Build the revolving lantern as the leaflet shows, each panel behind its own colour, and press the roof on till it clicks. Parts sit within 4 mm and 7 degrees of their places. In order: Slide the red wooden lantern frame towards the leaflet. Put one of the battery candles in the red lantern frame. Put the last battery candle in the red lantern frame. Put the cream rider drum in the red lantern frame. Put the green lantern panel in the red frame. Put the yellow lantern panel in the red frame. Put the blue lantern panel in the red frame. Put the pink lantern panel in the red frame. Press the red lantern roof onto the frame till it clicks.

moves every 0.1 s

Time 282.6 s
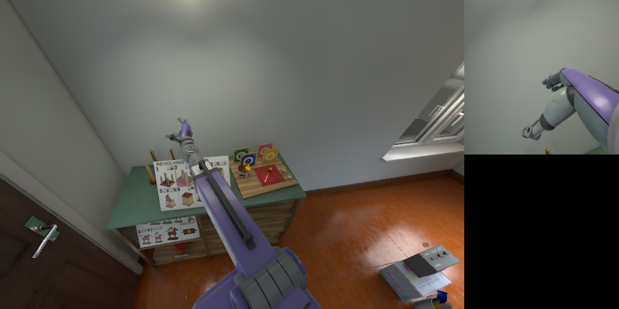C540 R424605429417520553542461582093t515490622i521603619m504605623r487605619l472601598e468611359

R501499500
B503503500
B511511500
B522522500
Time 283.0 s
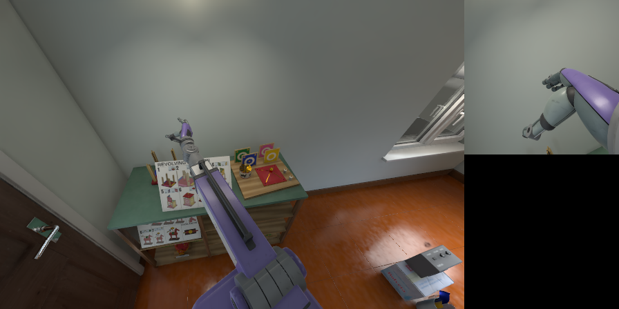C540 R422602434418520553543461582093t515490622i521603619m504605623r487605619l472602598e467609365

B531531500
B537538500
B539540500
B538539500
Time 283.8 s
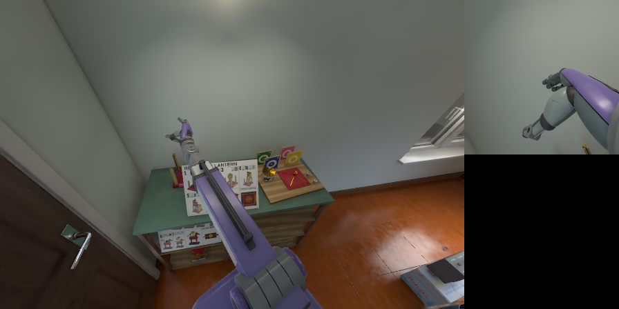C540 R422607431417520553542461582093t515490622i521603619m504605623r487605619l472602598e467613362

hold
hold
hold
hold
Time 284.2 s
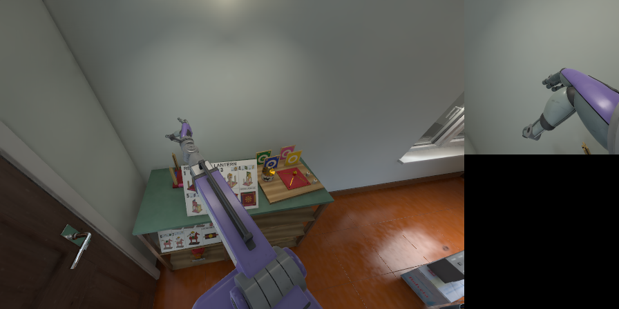C540 R421607432417520552542461582093t515490622i521603619m504605623r487605619l472602598e466614362

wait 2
Ri500501500
Rt500495499i500507497m500503498r500501500
Rt500485496i500515492m500512494r500507496l500503498
Rt500478489i500523484m500518488r500514492l499509494
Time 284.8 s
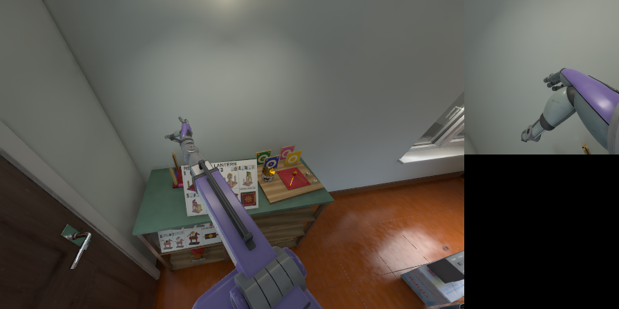C540 R421607432417520552542461582093t515482621i521614615m504612619r487609618l472603597e466614362

Rt500478485i500520483m500518486r500522484l498516486
Rt500485486m500516486r500520483l498517484
Rt498494492i500505493l497514484
Rt500498497m500506495r500506493
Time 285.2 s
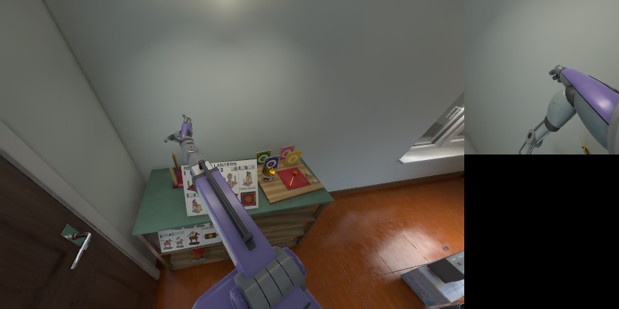C540 R421607432417520553542461582093t514464606i521630599m504631604r487631601l469622580e466614362

Rt500499499i500501499
R499499499501499499500t501501501i500498503m500497503r500496504l501497505
R495497499503497497500t500505503i500494506m500493506r500492507l503493509
R488497497505494495500t500509506i500491508m500490508r500489510l503491511
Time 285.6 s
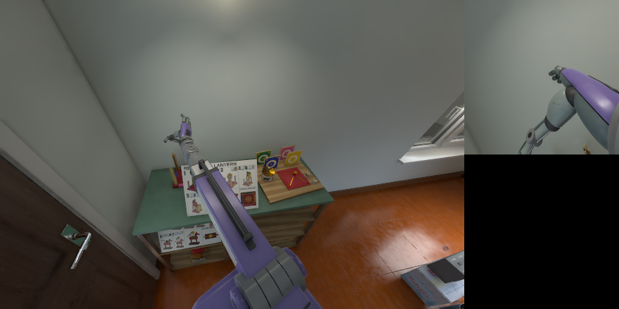C540 R419607431416521551538457582093t515466607i521627603m504627607r487627605l470619584e465614363

R477498495507490490500t500510508i500489509m500489509r500488509l502490510
R470500493509487486500t500512508i500489509m500489509r500488509l501495505
R470506493507486484500t500510506i500490507r500494504l501496504
R473511493505487484500t500506503i500495503r500495503l500497503
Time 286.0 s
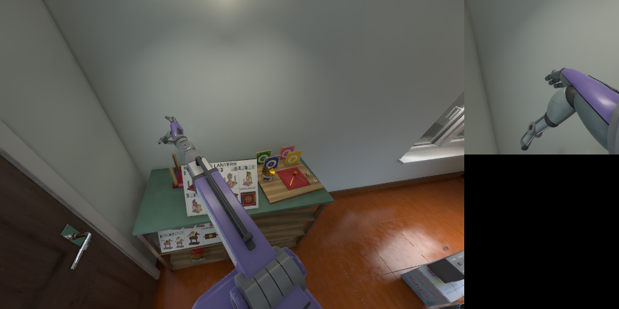C540 R407609428414534538513443581093t515479616i521614613m504615617r487615614l472611591e462613367

R473518494503487481500t501500500i500496502m500497502r500498501
R471526494502486478500t500499499
R473534495499486475500t500500499
R477541498497487472500t500503501
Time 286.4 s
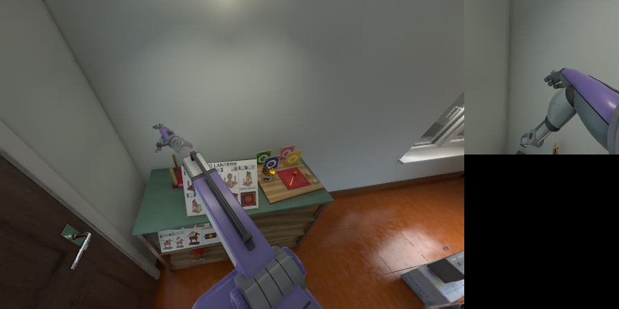C540 R394623425424562522477444579093t515480617i521611614m504613619r488613615l471609593e456612373

R484544501495490471500t500505502i500498501m500498500
R490544504494493471500t500501500i500501500m500500499
R496543507493496471500t500501501i500501500m500501500
R500541510492498470500i500501500m500501500
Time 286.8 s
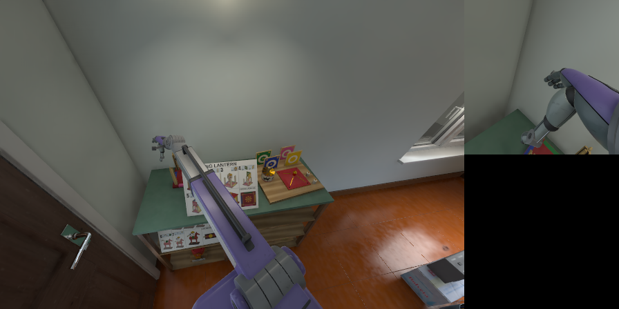C540 R391644427456589508449468580093t515482618i521612614m504613618r487613615l471609593e446612382

R503537511492501470500
R504533513493503470500
R503527514493505470500
R500522514493506470500
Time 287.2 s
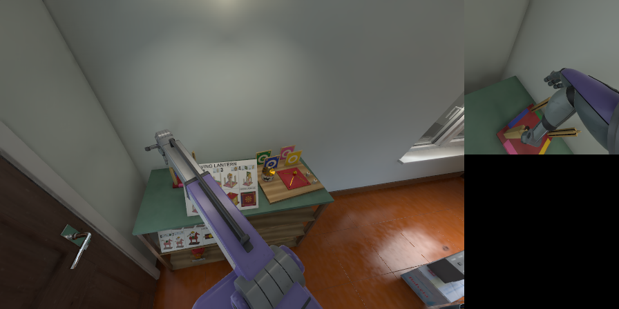C540 R394659433499600497447502585093t515483618i521611615m504613618r487613615l471609593e430610391

R496516512494507472500
R491510509494506476500
R489505506495505482500
R489501503497503488500
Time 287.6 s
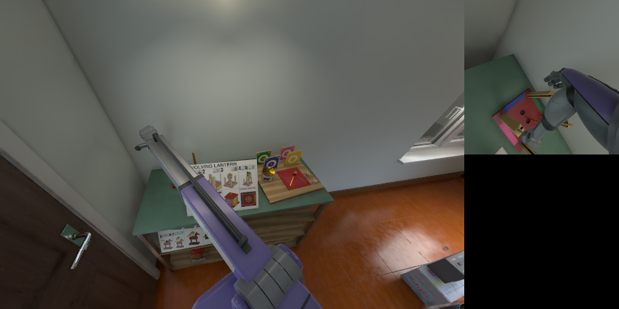C540 R391663436530595488459524588093t515483618i521611615m504613618r487613615l471609593e410610400

R493499501498501493500
hold
hold
R501498499501500500500
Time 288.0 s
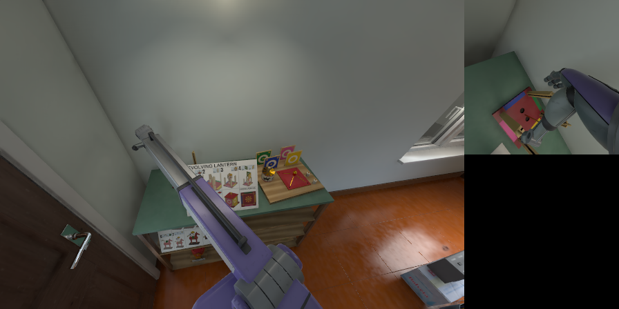C540 R390663436534593487460527588093t515483618i521611615m504613618r487613615l471609593e405610402

hold
hold
R502510501
R502522502499501501500
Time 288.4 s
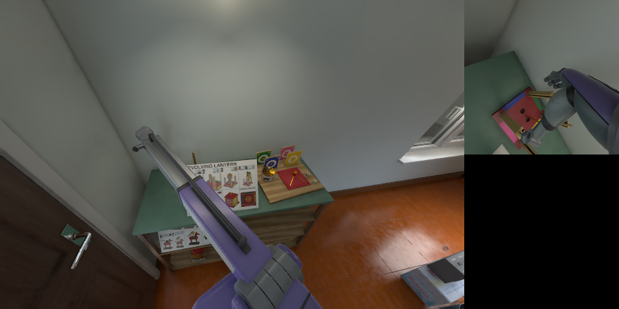C540 R390666437534593487460527588093t515483618i521611615m504613618r487613615l471609593e404611402

R502530502
R501532501500500500500
R501533499
R501534499
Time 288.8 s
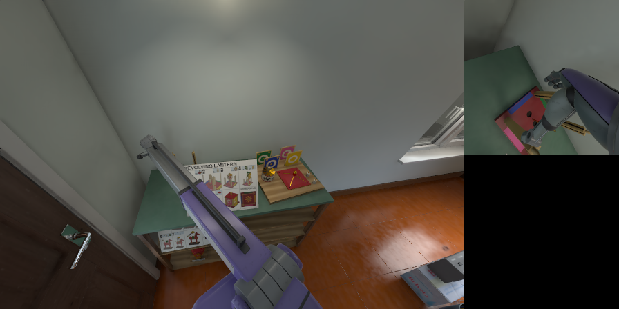C540 R390681437534593486461527588093t515483618i521611615m504613618r487613615l471609593e404623402

R501534500
R502531500
R506521500
R508511501
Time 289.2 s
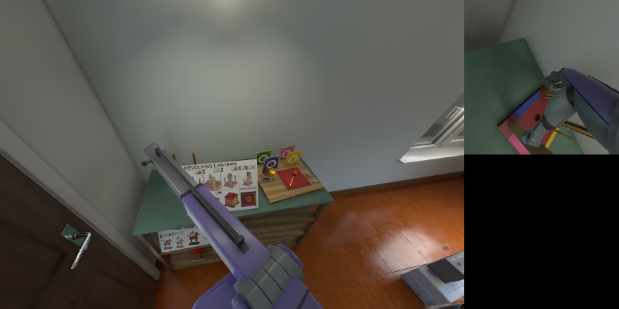C540 R391693437534593486461527588093t515483618i521611615m504613618r487613615l471609593e405635402

R506504500
R503501500
hold
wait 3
R502498499
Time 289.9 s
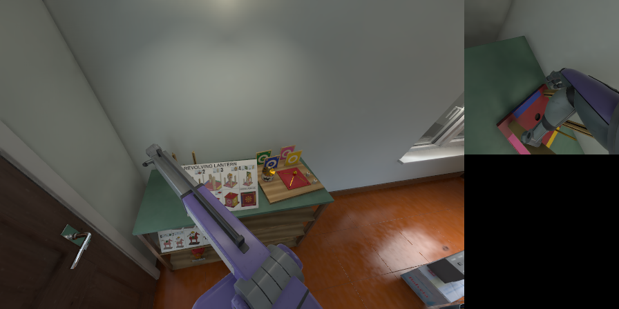C540 R392694437533593486461527588093t515483618i521611615m504613618r487613615l471609593e406636403

R502497499
hold
hold
hold
R506499501
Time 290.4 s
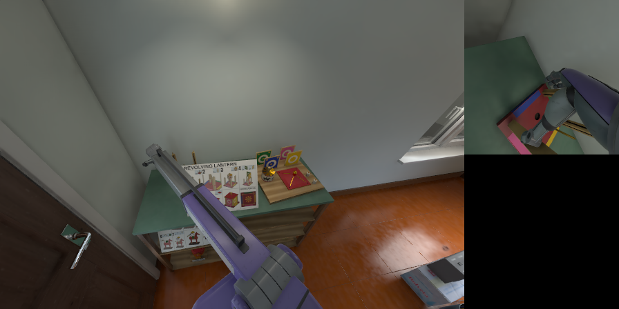C540 R392693437533593486461527588093t515483618i521611615m504613618r487613615l471609593e406636402

R510499502l501500500
R513499502t498499499
R517499503l498499500
R521499503t494498499
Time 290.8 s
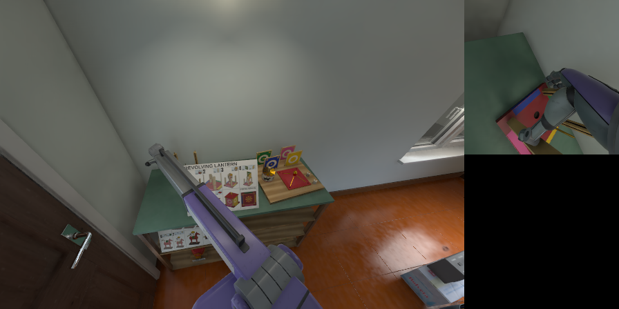C540 R397693438534593487460527588093t521483618i521611615m504613618r488613615l473609592e410636403

R524499504t492498499
R527499505t491498499l497500501
R530501505t489498499l496501500
R531501505t488498499l496500501
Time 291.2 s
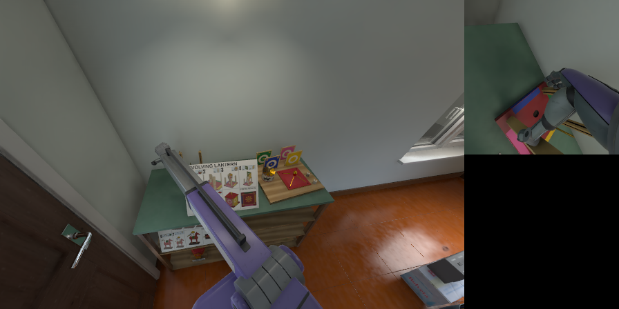C540 R406692440534593487460527588093t521482618i521611615m504613618r488613615l473612591e418635404

R532502505t487498499l496496503
R533502506t487499499
R534502506t485499499l495495504
R531499505l497497503
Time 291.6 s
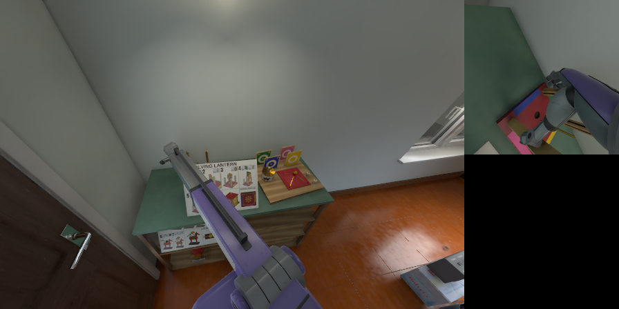C540 R416693441534593487461527588093t516481617i521611615m504613618r488613615l472609593e427636405

R534500506t489500499l496497502
R537501506
R539502507
R538501506t490502500l494498501
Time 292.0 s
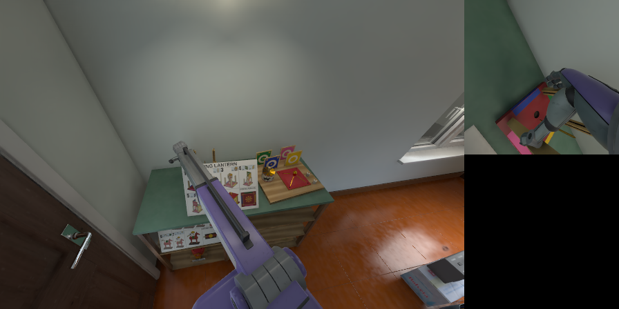C540 R429692444534593487461527588093t516480617i521611615m504613618r488613615l473609593e439635406

R538501506
R538501506t490503500
R538501507
R538501507t492502500l494498501
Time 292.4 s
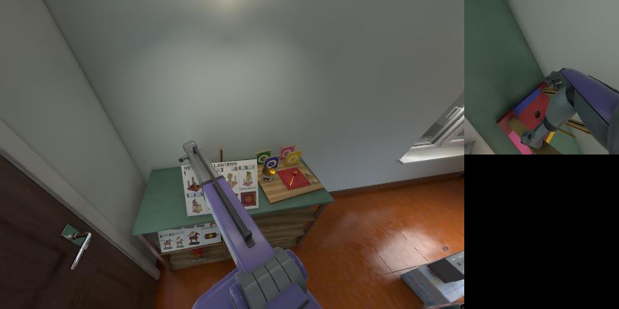C540 R443693446534593487461527588093t516482617i521611615m504613618r488613615l472610593e450635408

R537500506
R537500506l494497502
R537500506500500501500t491501500l495497502
R537500506t491501500l495498502
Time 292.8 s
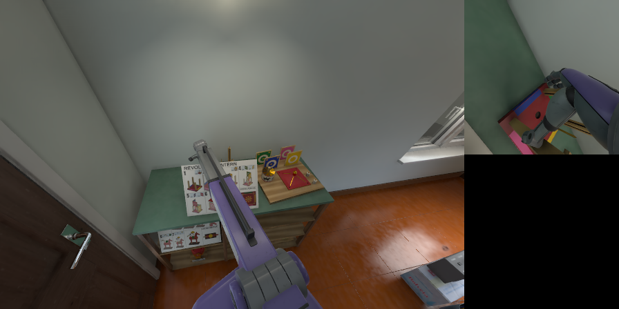C540 R456693449534593487460527588093t514483618i521611615m504613618r487613615l469608594e462636410

R535499506t493500500l496498501
R536499506t494500500
R537500507l497497502
R536500506t494499499l496499501
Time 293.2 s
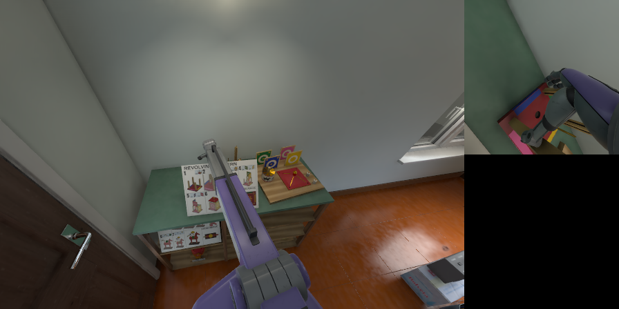C540 R469693451534593487460527588093t516483618i521611615m504613618r487613615l471608593e473635411

R535500506t493499499l496499501
R530500505l496498502
R523500503
R520500503t492498499l496497502
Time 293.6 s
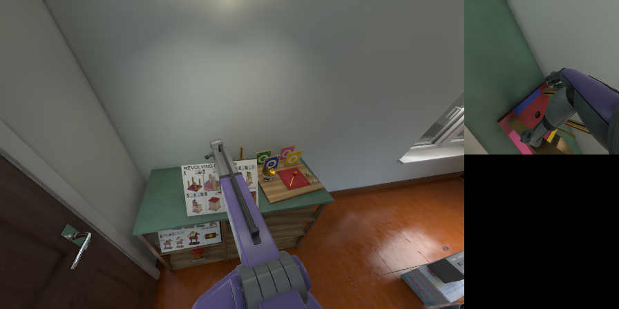C540 R478693453534593487460527588093t516483618i521611615m504613618r487613615l471609593e482635412

R518500503
R513500502l496496503
Rt493498499l496495503
hold
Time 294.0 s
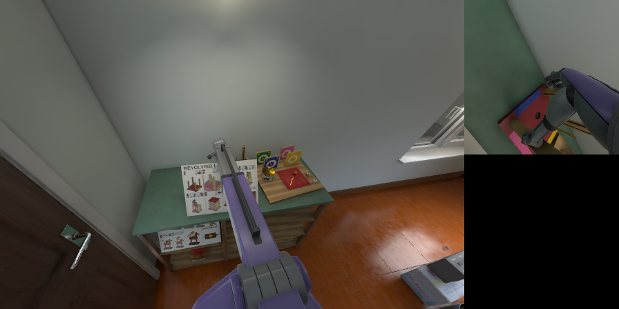C540 R481693453534593487460527588093t514482618i521611615m504613618r487613615l471605595e485636413

R504499500t495498499
R503499500t496499499l497498502
R498498499t497499499
R493495498t498499499l498498501
R492486498t500499500l498498501
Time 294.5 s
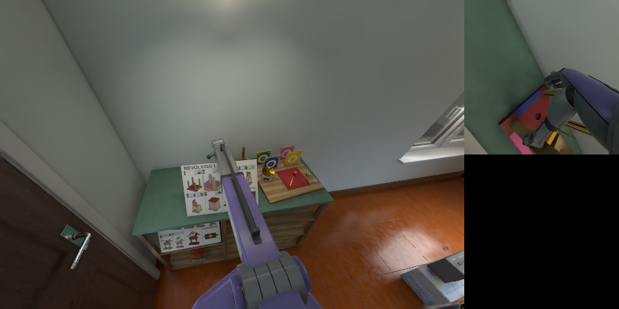C540 R480692453534593487460527588093t512481617i521611615m504613618r487613615l469604597e484635413

R493477498t503501501l502503498
R496468498l503503498
R499462499l503503498
R500459499l501503498
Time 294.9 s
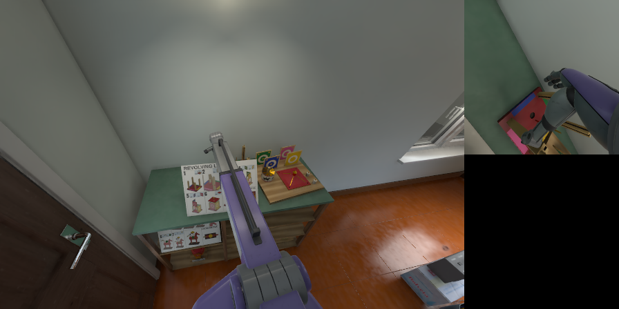C540 R477680453533593487460526588093t515482618i521611615m504613618r487613615l471606595e482624412

R501460499
R501460499
R501463500
R500470500
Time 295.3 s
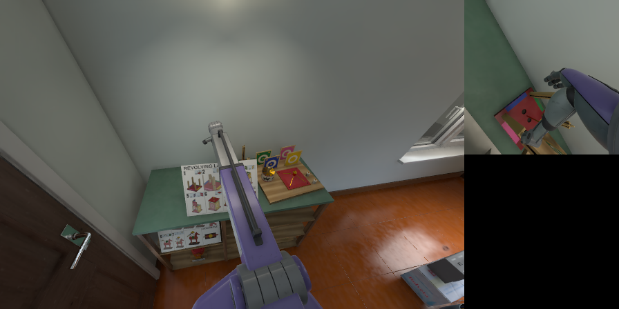C540 R477663453533593487460526588093t515482618i521611615m504613618r487613615l471609593e482610412

R501479499
R501488499
R501494500
hold
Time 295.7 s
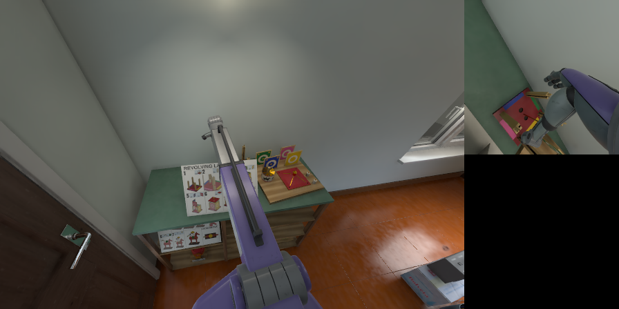C540 R477657453533593487460527588093t515482618i521611615m504613618r487613615l471609593e482605413

hold
hold
hold
hold
R500499498
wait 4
Rt500502501i500498501m500499501
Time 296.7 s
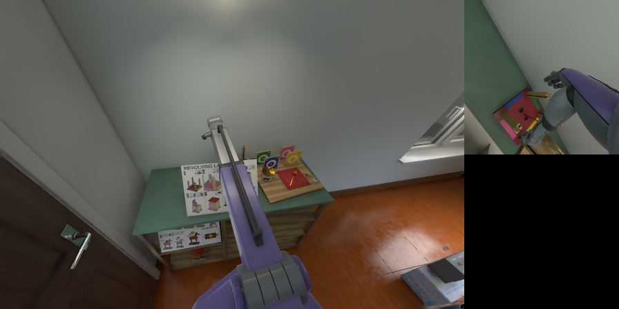C540 R477657452533593487460527588093t515482618i521611615m504613619r487613615l471609593e482605412

Rt500504502i500495503m500496502r500498502l500499501
Rt500507504i500493504m500494504r500495503l500496503
Ri500494503m500493503r500494504l500495504
Rr500494503l500494504
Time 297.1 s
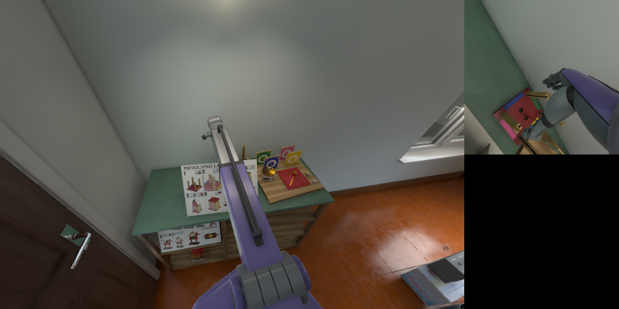C540 R477657452533593487460527588093t515488622i521604619m504606622r488609618l471605596e482605412

Rt500502501m500498501
hold
hold
B499498500
B497493500
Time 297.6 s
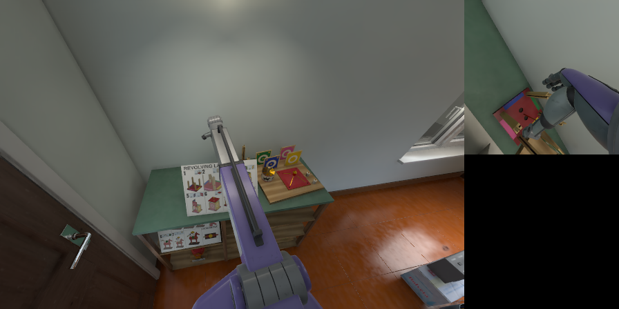C540 R477657452533593487460527588093t515490622i521603619m504605623r488606619l471602598e482605412

B493484500
B489475500
B486468500
B483461500
